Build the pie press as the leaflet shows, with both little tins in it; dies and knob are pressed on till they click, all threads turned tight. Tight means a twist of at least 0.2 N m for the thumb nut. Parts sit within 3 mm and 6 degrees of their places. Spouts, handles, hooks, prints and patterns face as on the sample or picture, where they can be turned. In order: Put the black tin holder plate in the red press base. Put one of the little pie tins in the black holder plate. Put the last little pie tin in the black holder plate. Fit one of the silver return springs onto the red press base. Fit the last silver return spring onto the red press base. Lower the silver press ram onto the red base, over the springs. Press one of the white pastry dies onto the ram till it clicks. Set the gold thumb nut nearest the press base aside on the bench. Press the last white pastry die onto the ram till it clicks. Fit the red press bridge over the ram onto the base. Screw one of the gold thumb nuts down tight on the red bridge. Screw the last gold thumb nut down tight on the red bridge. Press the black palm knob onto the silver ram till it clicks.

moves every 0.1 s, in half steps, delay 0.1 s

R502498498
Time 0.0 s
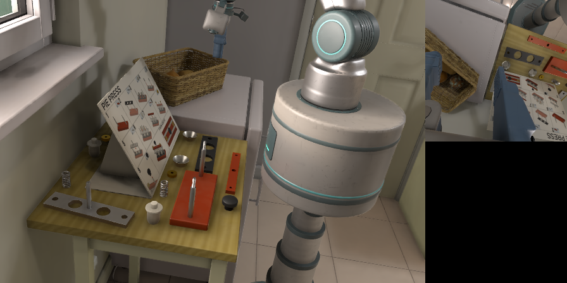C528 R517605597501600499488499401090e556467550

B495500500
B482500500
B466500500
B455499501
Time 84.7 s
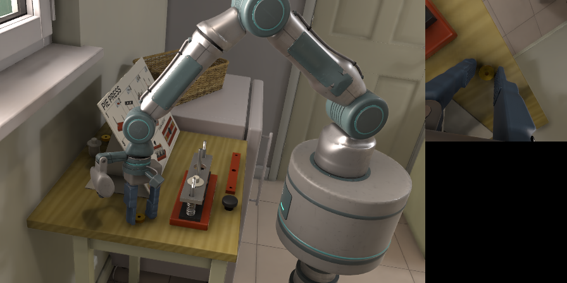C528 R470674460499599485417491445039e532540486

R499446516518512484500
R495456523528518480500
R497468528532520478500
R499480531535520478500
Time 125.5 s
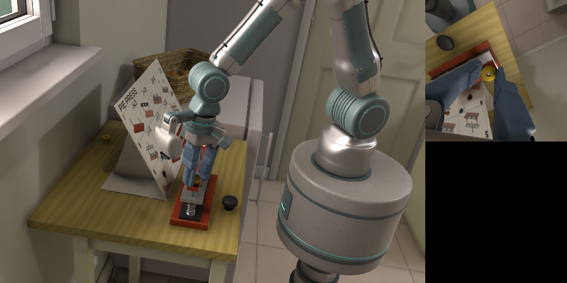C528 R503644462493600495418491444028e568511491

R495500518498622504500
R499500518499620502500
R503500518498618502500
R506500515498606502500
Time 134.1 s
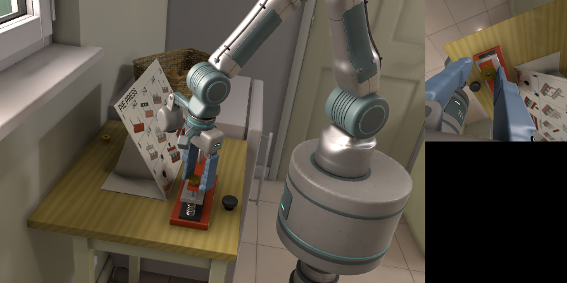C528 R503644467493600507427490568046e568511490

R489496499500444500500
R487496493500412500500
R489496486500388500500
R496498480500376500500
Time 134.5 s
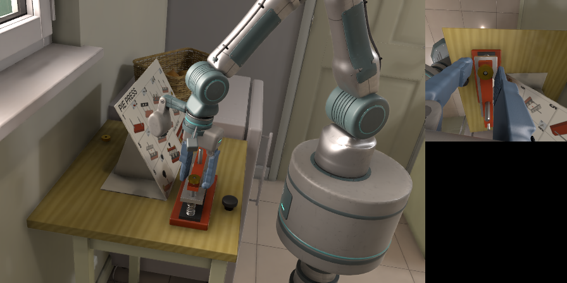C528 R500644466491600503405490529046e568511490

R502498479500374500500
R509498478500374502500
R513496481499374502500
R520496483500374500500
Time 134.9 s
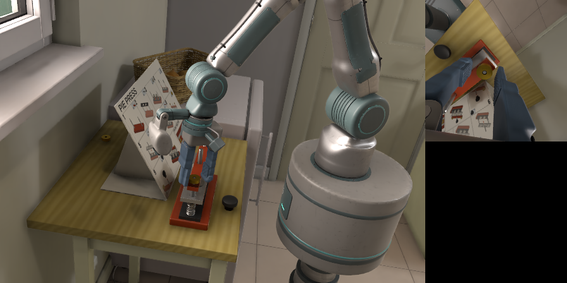C528 R501644462492600495417490445046e568511490

R523496488500374500500
R524498492500374500500
R525498497500374500500
R527498503500374500500
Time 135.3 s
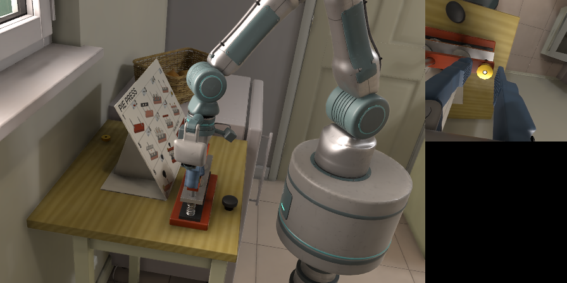C528 R505644459499600491490491401046e568511491

R526498508502374500500
R525498514502374500500
R521498517502374501500
R516498521500374500500
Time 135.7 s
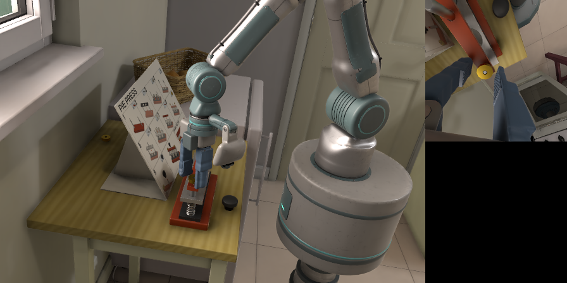C528 R510644461506600494571491430046e567511490

R511496524502374499500
R507498528502374499500
R502498526502374500500
R496498526502376500500
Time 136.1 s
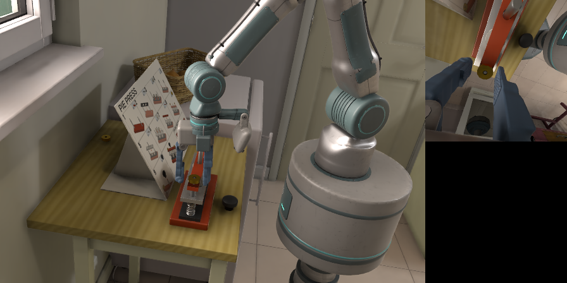C528 R511644465510600501599490511046e567511490

R491496523502376502500
R486498520502374501500
R482498516502376501500
R482498510501392502500
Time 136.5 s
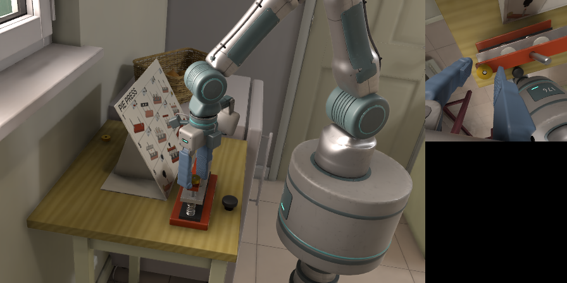C528 R509644470505600508555490583046e567511490

R485496501501410502500
R490498495501438502500
R495498491500462500473
R500498494500484500500
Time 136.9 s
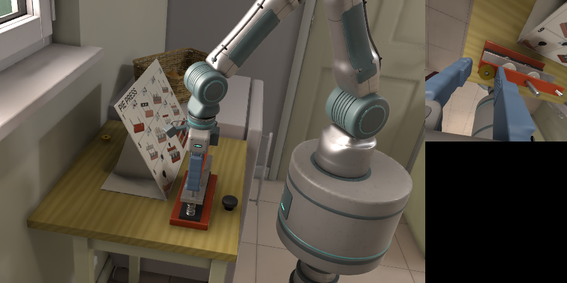C528 R505644469500600510501490600046e567511490

hold
hold
hold
hold
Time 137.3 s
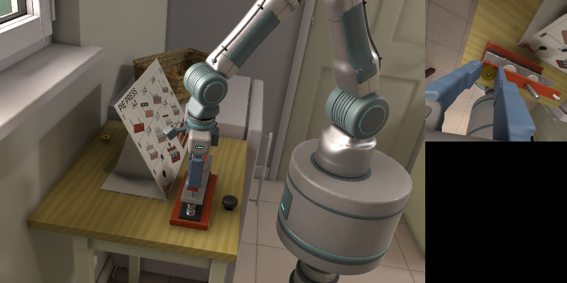C528 R505644469500599510497490599028e567511489

R504498500498506500500
R508498500498538500500
R512498498498576500500
R516498497498606500500
R517498494498620500500
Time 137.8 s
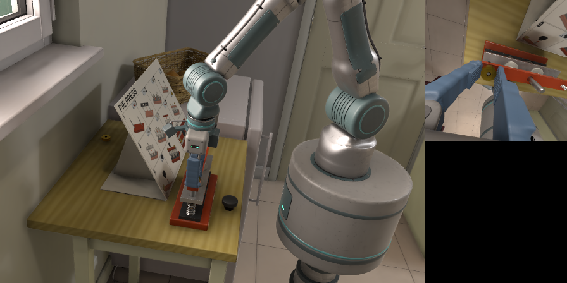C528 R506644469502599510522490597028e567512489

R516498491498624501500
R512498489496624501500
R507498485496626502500
R504498484497626501500
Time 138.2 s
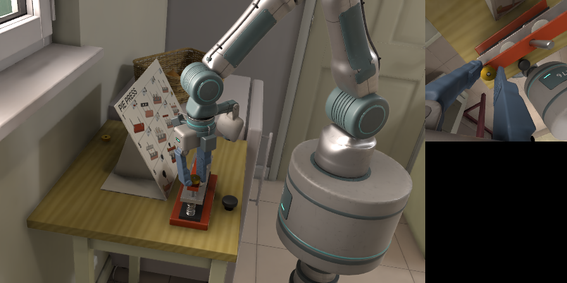C528 R509644467509599506588490547028e566512489

R500498484498626501500
R497498484498624502500
R493498485498624502500
R490498487497626503500
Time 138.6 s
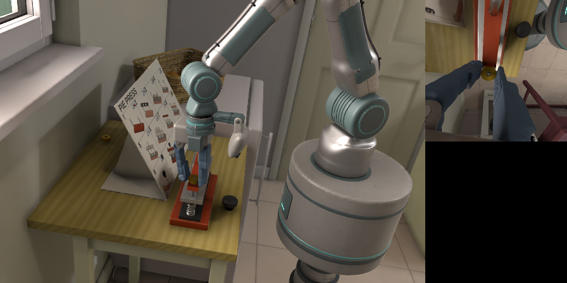C528 R509644464510599497592490461028e566512490

R486498490497626502500
R484498494499626501500
R483498497499624502500
R483498501499624502500
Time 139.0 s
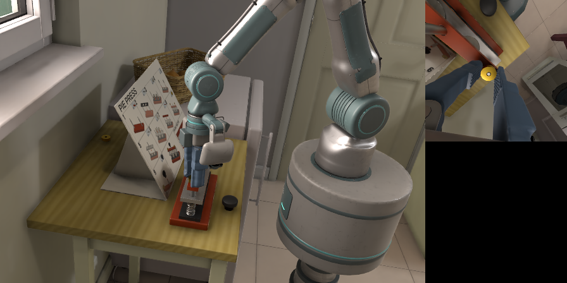C528 R507644461503600491528491404028e567511491

R484498505498626502500
R485498508498626502500
R487498511498624501500
R488498515498624501500
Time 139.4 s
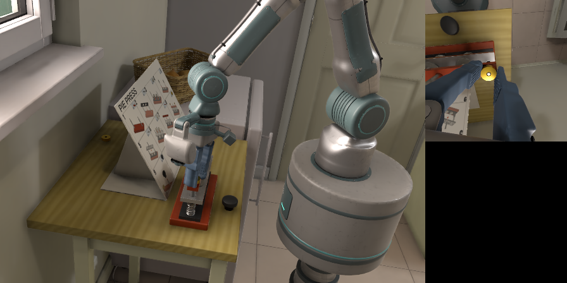C528 R504644462495600493443491418028e568511491

R492498517499626501500
R496498519499626502500
R500498519499626502500
R504498518500622502500
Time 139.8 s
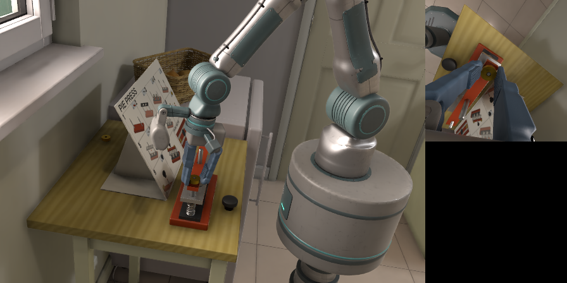C528 R502644464491600499401491492028e568511490

R508498515500606502500
R508498512499586503500
R507498508499550503500
R504498505501520502500
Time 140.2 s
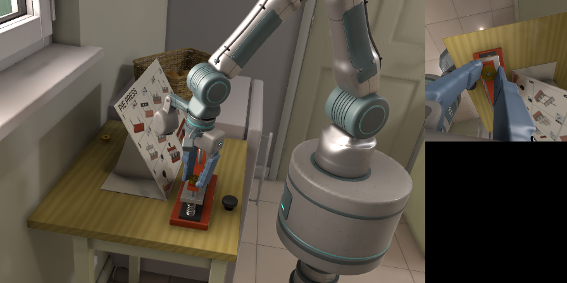C528 R502644467493600506422491562028e568511490

hold
hold
R503498503501500501518
hold
hold
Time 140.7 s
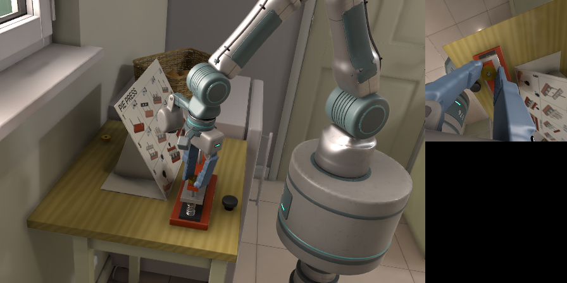C528 R503644467493600506428491568028e568511490

hold
hold
hold
R503496500500494500500
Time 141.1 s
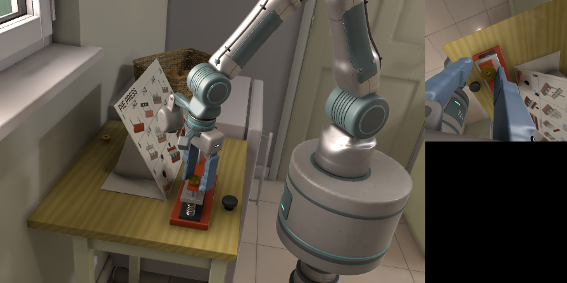C528 R503644468493599507428490568046e568511489

R496496501500472500500
R489496499500444500500
R487496493500412500500
R488496484500388500500
